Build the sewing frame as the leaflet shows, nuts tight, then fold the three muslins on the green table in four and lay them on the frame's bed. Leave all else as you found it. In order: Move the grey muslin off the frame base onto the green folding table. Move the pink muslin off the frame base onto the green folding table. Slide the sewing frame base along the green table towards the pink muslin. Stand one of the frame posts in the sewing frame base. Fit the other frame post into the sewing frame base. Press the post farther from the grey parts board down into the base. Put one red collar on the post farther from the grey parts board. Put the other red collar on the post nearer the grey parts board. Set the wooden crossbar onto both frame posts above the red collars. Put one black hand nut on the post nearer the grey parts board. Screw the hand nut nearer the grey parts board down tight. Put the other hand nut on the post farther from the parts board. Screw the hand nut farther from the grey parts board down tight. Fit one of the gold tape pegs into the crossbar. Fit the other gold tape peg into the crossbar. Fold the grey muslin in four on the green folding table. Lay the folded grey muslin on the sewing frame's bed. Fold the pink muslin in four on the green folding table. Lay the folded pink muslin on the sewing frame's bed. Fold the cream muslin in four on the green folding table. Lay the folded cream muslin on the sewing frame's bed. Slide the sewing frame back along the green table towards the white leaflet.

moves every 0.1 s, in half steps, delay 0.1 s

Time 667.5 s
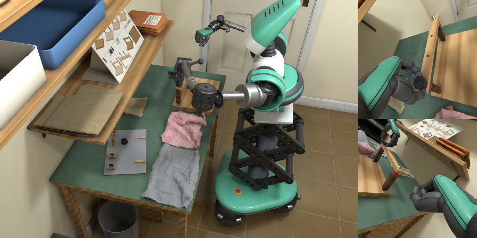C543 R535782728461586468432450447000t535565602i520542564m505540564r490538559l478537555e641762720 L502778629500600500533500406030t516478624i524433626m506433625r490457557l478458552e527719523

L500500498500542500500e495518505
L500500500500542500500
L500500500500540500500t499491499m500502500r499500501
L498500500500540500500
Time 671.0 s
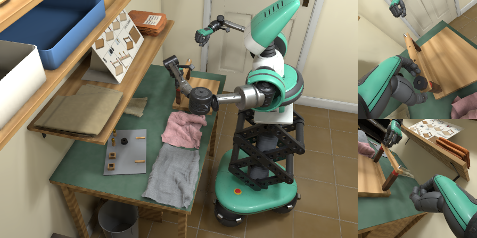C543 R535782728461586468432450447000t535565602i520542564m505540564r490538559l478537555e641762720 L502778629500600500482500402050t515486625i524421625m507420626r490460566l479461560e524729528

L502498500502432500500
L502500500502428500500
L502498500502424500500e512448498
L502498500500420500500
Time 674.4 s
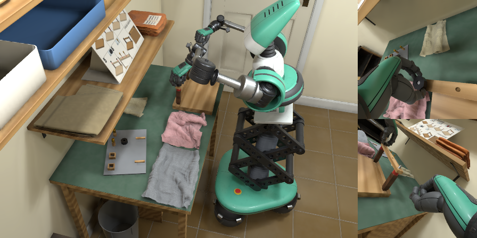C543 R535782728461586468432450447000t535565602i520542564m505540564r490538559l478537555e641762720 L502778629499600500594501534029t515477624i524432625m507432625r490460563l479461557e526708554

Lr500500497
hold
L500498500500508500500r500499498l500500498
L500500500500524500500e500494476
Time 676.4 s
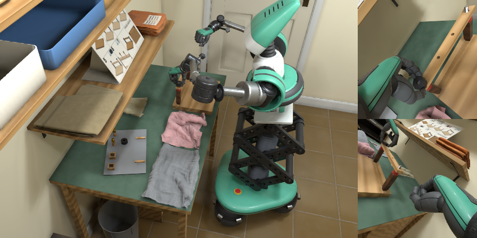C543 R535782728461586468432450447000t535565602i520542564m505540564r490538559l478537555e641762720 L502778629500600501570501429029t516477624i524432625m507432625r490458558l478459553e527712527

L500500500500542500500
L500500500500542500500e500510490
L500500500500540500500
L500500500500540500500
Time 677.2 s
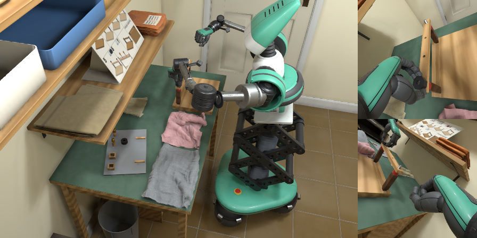C543 R535782728461586469432450447000t535565602i520542564m505540564r490538559l478537555e641762720 L502778629500600500519500402029t516477624i524432625m507432625r490458558l478459553e527720523

L500500500500542500500m500504499r500499499
L500500500500542502500
L500500500500542502500
L500500500498540500500e492514524
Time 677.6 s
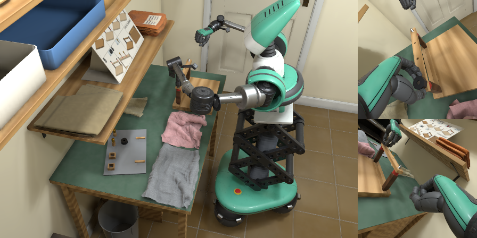C543 R535782728461586469432450447000t535565602i520542564m505540564r490538559l478537555e641762720 L502778629500600501489501401029t516477624i524432625m507432625r490458557l479459552e525726525

L498500500498540500500
L498500500500542500500t499493499
L500500500500532500500
L500500500500516500500
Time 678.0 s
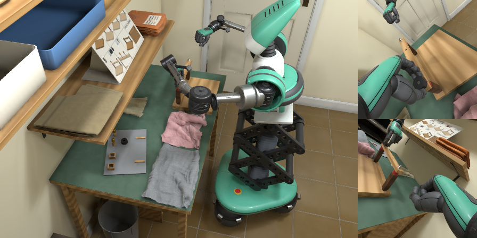C543 R535782728461586469432450447000t535565602i520542564m505540564r490538559l478537555e641762720 L502778629500600501461501408029t516477624i524432625m507432625r490458557l479459552e523729530

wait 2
Lt499494499m500503499
Lt500498500i500501500m500501500
Lt500501500i500499500m500499500
Lt500501500i500498500m500499500
Lt500502500i500498500m500498500
Lt500502500i500497500m500497500
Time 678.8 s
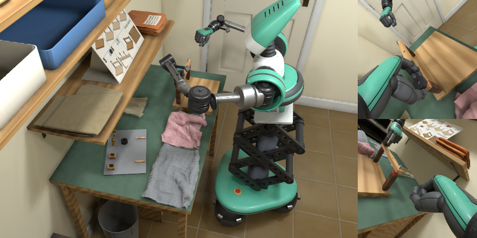C543 R535782728461586468432450447000t535565602i520542564m505540564r490538559l478537555e641762720 L502778629500600500458501409032t516479625i524431625m507431625r490458557l479459552e523730532

Lt500505500i500494500m500493500r500501501l500500501
Lt499507500i500491500m500491500r500500503l500501504
Lr500501504l500501503
Lt499503500l500500503
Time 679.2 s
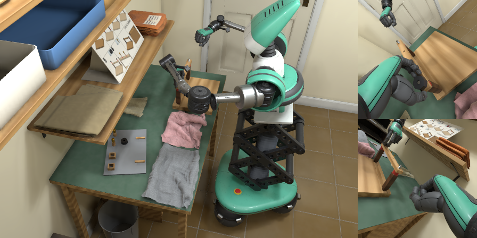C543 R535782728461586468432450447000t535565602i520542564m505540564r490538559l478537555e641762720 L502778629500600500458501409046t516484625i524423625m507423626r490458559l478460555e523730532

Lr500500502l500500503
Lr500500502l500500502
Lr500500502
Lr500500502l501500501
Lr500500502
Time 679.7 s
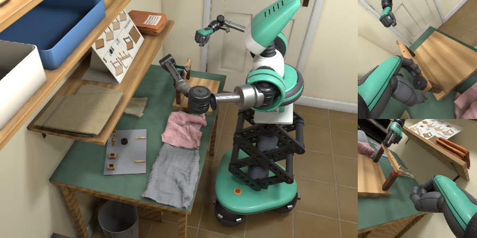C543 R535782728461586468432450447000t535565602i520542564m505540564r490538559l478537555e641762720 L502778629500600500458501409050t515486625i524421625m507421626r490459563l478460558e523730532

hold
Ll500501501
L500498500500498500500r500501501
L500498500500484500500
L500498498500468500500r500501501e506482477
L502498498500454500500
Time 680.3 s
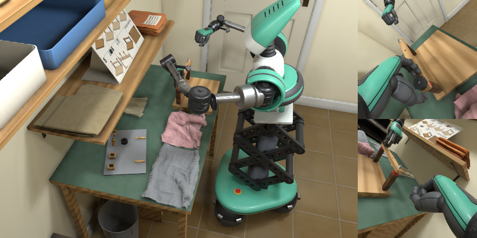C543 R535782728461586468432450447000t535565602i520542564m505540564r490538559l478537555e641762720 L502778630501600500465500406050t515486625i524421625m507421626r490460565l478461559e523730531

L502498498500444500500
L502498500500438500500
L502500500502432500500e515456477
L502500500502428500500
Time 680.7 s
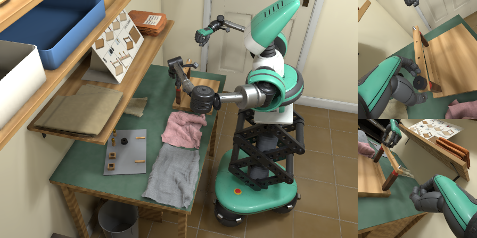C543 R535782728461586468432450447000t535565602i520542564m505540564r490538559l478537555e641762720 L502778629500600500504500400050t515486625i524421625m507421626r490460566l478461559e525724525

L502498500500424500500
L502498500500420500500
L502498500500418500500e506452527
L502500500500418500500
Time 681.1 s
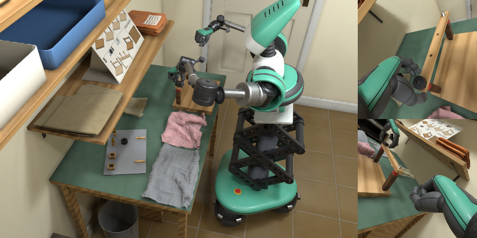C543 R535782728461586468432450447000t535565602i520542564m505540564r490538559l478537555e641762720 L502778629500600500556500417050t515486625i524421625m507421626r490460566l478461559e528714524

L500500500500418500500
L498498502502418500500
L500498500500420500500e496478563
L500498500500424500500
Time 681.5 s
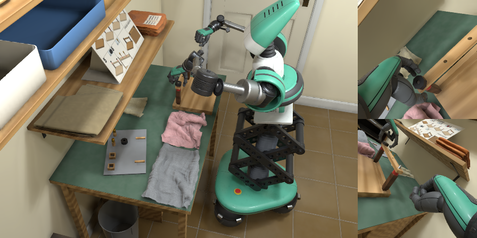C543 R535782728461586469432450447000t535565602i520542564m505540564r490538559l478537555e641763720 L502778629500600501592500461050t515486625i524421625m507421626r490460566l478461559e527708533

L500500500500428500500
L500502500500434500500e500492565
L500500500498440500500
L500498500498448500500
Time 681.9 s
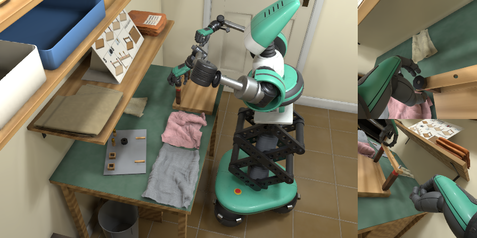C543 R535782728461586469432450447000t535565602i520542564m505540564r490538559l478537555e641762720 L502779629499600501600501509050t515486625i524421625m507421626r490460566l478461559e527705546

L502500500500456498500
L502500500500474498500
hold
hold
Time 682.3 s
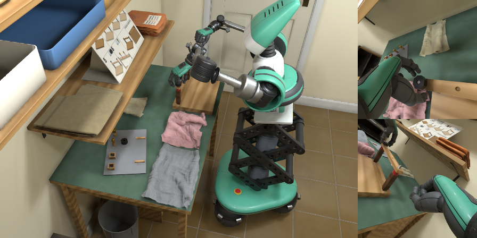C543 R535782728461586469432450447000t535565602i520542564m505540564r490538559l478537555e641762720 L502778629500600500594500534050t515486625i524421625m507421626r490460566l478461559e527706554

hold
Lt500495500i500505500m500505500
hold
Lt500495500i500505500m500506500
Lt500495500i500505500m500506500
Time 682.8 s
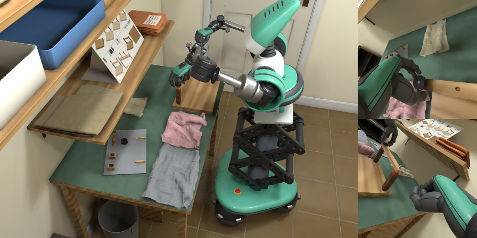C543 R535782728461586468432450447000t535565602i520542564m505540564r490538559l478537555e641762720 L502778629500600500594500534042t515482625i524425625m507425626r490460566l478461559e527706555

Lt500496500i500505500m500506500
Lt500496500i500505500m500506500
Lt500495500i500505500m500506500
Lt500495500i500506500m500500499
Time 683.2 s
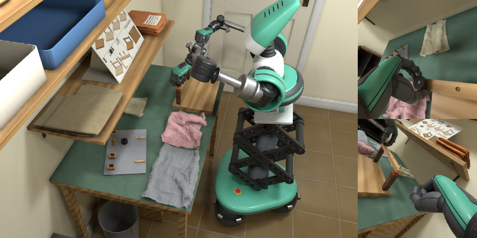C543 R535782728461586468432450447000t535565602i520542564m505540564r490538559l478537555e641762720 L502778629500600500594500534032t515478625i524430626m507431626r490460566l478461559e527706555

Lt500497499i499502500m500502499
Lt500492498i499503499m500504498r500499498l501500499
Lt501489497i499504498m499506498r500500497l501499497
Lt501491498m499505499
Lt501491498i499505499m500506499r500500497l501500497
Lt501491498r500500497l500500498
Ll500500498
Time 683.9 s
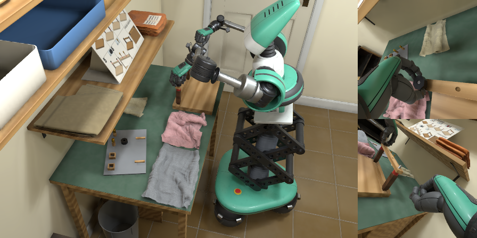C543 R535782728461586468432450447000t535565602i520542564m505540564r490538559l478537555e641762720 L502778629500600500594500534029t515476624i524431625m506433625r490460563l479460556e527706555

Lt501490498r500500497l500500498
Ll500499498
L500500500500508500500t501489498i500505499r500499497l500499498
L500500500500524500500l500499498
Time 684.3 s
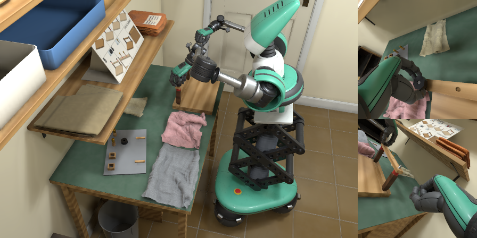C543 R535782728461586468432450447000t535565602i520542564m505540564r490538559l478537555e641762720 L502778629500600500594500533029t515477624i523432625m507433626r490460559l479460553e527706555

L500500500500536500500r500499498l500499498
L500500500500540500500e501494465
L502500500500542500500
L502500500502542500500t500489498r499499499
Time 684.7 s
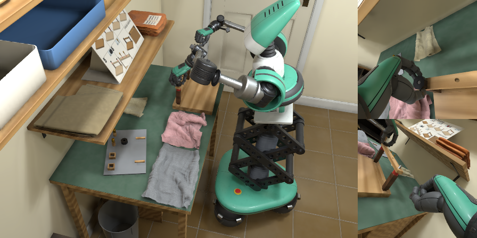C543 R535781728461586468432450447000t535565602i520542564m505540564r490538559l478537555e641762720 L502778629500600500600500509029t516477624i524432625m507433626r490459557l478459551e527706549

L502502500502542500500
L500500500500540500500
L500500502500540500500e503502465
L502500502500540500500
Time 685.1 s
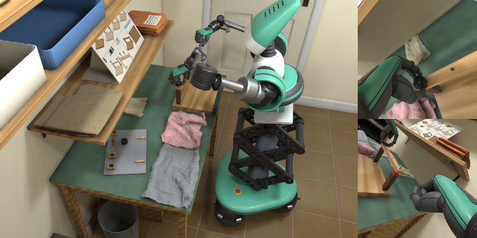C543 R535782728461586468432450447000t535565602i520542564m505540564r490538559l478537555e641762720 L502778629500600500598500480029t516476624i524432626m507433626r490458556l478458551e527706541

L502500500500542500500
L500500500500542500500
L500500500502542500500
L500500500502540498500
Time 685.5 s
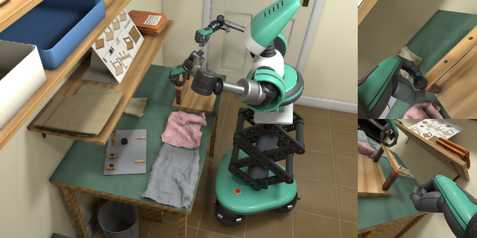C543 R535782728461586468432450447000t535565602i520542564m505540564r490538559l478537555e641762720 L502778629499600500588501452029t516476624i524432626m507433626r490458556l478458551e527708534

L500500500500540498500e504508473
L500500500500540500500
L500500500500540500500
L500500500500542500500
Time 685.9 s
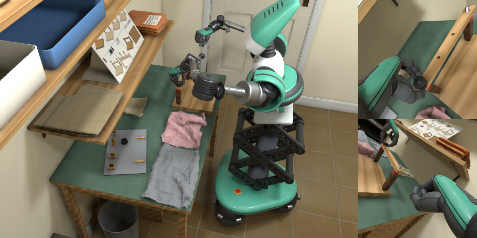C543 R535782728461586468432450447000t535565602i520542564m505540564r490538559l478537555e641763720 L502778629500600500570500429029t516476624i524432626m507433626r490458556l478458551e528710528

L500500500500542500500
L500500500500540500500e500512488
L500500500500540500500
L500500500500542500500
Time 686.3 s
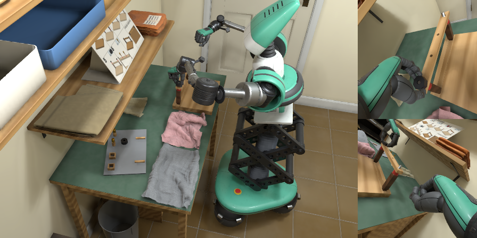C543 R535781728461586469432450447000t535565602i520542564m505540564r490538559l478537555e641762720 L502778629500600500547500412029t516476624i524432626m507433626r490458556l478458551e528713525

L500500500500542500500
L500500500500542500500
L500500500500542500500
L500500500500542500500
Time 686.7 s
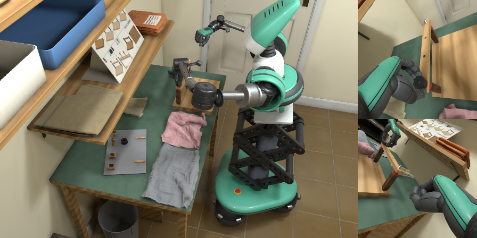C543 R535782728461586469432450447000t535565602i520542564m505540564r490538559l478537555e641762720 L502778629501600500519500402029t516477624i524432626m507433626r490458556l478458551e527718524

L500500500500542500500
L500500500500540502500
L498500500500540502500t498489498i499506499r500499499e492520515
L498500498500542500500
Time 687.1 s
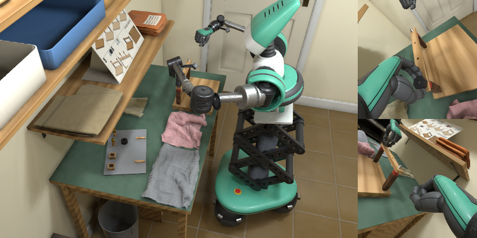C543 R535782728461586469432450447000t535565602i520542564m505540564r490538559l478537555e641762720 L502778629500600500490500401029t516476624i524432626m507433626r490458556l478458551e525725526

L498500500500542500500
L500502500500542500500
L500500500500532500500
hold
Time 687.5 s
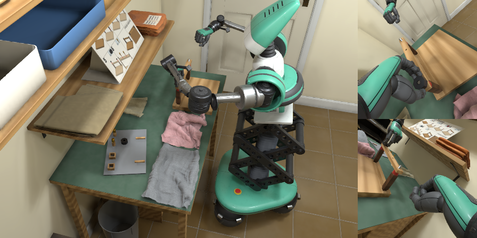C543 R535782728461586469432450447000t535565602i520542564m505540564r490538559l478537555e641762720 L502778629500600501461501408029t515477625i524432626m507433626r490457556l478458551e523729530

L500500500498504500500
hold
hold
hold
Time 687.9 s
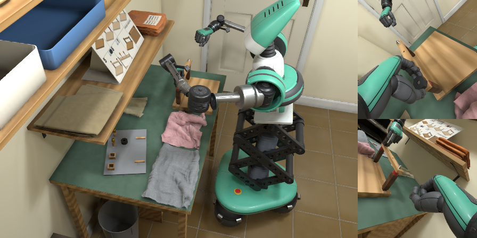C543 R535782728461586468432450447000t535565602i520542564m505540564r490538559l478537555e641762720 L502778629501600500458500409029t515477625i524432626m507433626r490457556l478458551e523729532

Lt500494499i500503499m500503499
Lt500499500i500501500m500501500
Lt500501500i500499500m500499500
Lt500502500i500498500m500498500
Lt500502500i500497500m500497500
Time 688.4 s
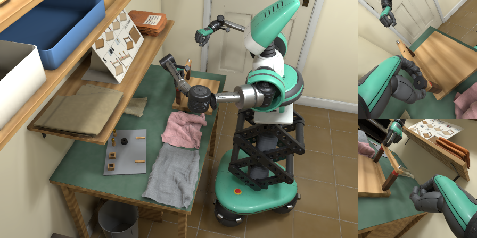C543 R535782728461586468432450447000t535565602i520542564m505540564r490538559l478537555e641762720 L502778629500600500458500409031t515478625i524431626m507432626r490457556l478458551e523729532

Lt500503500i500497500m500497500
Lt500507500i500492500m500491500r500500503l500501502
Li500492500m500490500r500501503l501502505
Lr500502507l500501504
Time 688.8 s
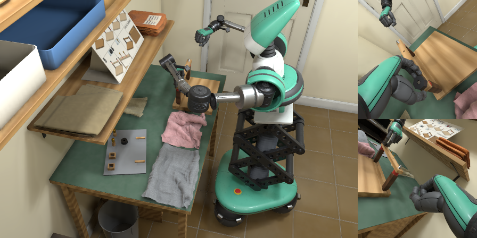C543 R535782728461586468432450447000t535565602i520542564m505540564r490538559l478537555e641762720 L502778629500600500458500409042t515483625i524425626m507426626r490458557l478459552e523729532

Lm500497499r500501504
Ll500500502
Lr500500502
hold
Lr500500502l501500502
Lr500500502
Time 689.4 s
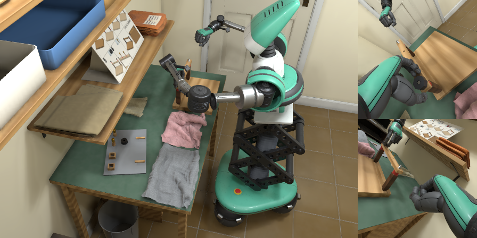C543 R535782728461586468432450447000t535565602i520542564m505540564r490538559l478537555e641762720 L502778629500600500458500409050t515486625i524421626m507421625r490459563l478460557e523729532

Lr500500502
Ll500500501
L500500500500492500500r500501501e503488493
L500500498500476500500l500501501
L502498498502460500500
L502498498502448500500
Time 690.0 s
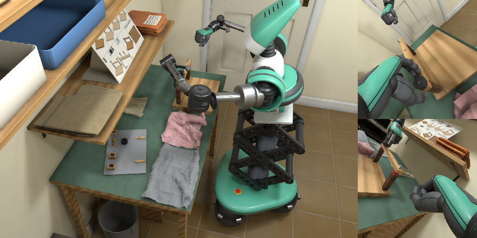C543 R535782728461586468432450447000t535565602i520542564m505540564r490538559l478537555e641762720 L502778630500600500465500406050t515486625i524421626m507421625r490460566l478460559e523727531

L502496500500440500500
L502498500500436500500e515454477
L502500500500430500500
L502498500502426500500
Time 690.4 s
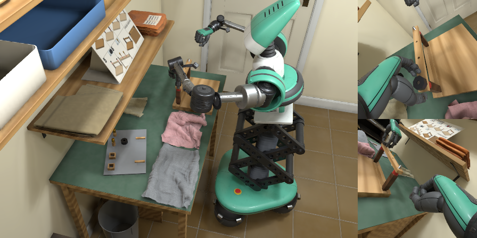C543 R535782728461586468432450447000t535565602i520542564m505540564r490538559l478537555e641762720 L502778629500600500505500400050t515486625i524421626m507421625r490460566l478461559e526722525

L502498500502422500500
L502498500500420500500
L500500502500418500500e504456538
L500500502500418500500
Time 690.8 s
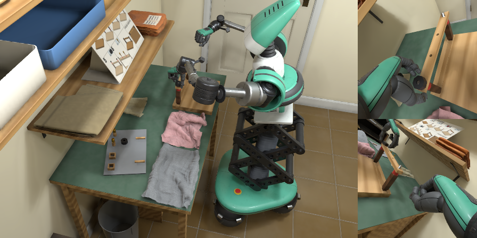C543 R535782728461586468432450447000t535565602i520542564m505540564r490538559l478537555e641762720 L502778629500600500555500417050t515486625i524421626m507421625r490460566l478461559e528711525

L500498500500418500500
L500498498500418500500e498476561
L498498500500422500500
L500500500500426500500
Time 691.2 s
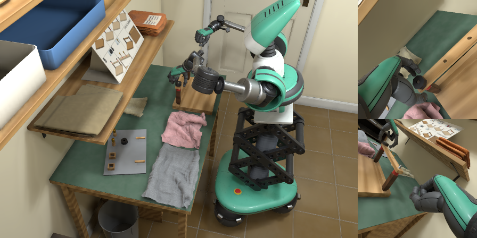C543 R535782728461586469432450447000t535565602i520542564m505540564r490538559l478537555e641762720 L502778629500600501592500461050t515486625i524421626m507421625r490460566l478461559e528705536

L502500500500430500500e500490567
L500500500500436500500
L500500500498444500500
L500500500498452498500
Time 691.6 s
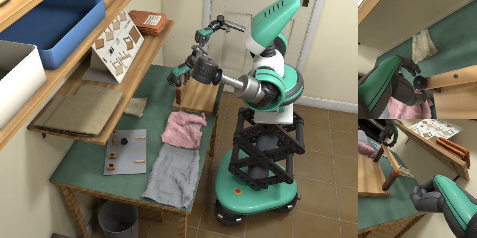C543 R535782728461586469432450447000t535565602i520542564m505540564r490538559l478537555e641762720 L502778629499600501600501509050t515486625i524421626m507421625r490460566l478461559e528703548

L500500500500466498500
L500500500500484500500
hold
hold
